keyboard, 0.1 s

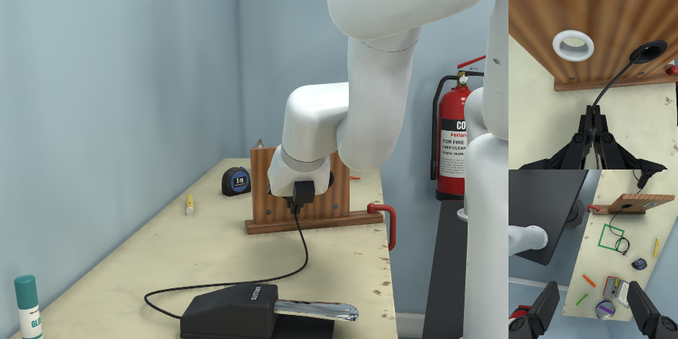R 293 -2 1332, -15 97 -20, -98 -17 -11, 89. L 65 289 1011, -6 73 68, 100 1 8, 3. Camera 373, -1 22 98, 100 4 0

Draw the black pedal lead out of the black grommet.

L> a14 r1 s16 e1 x3
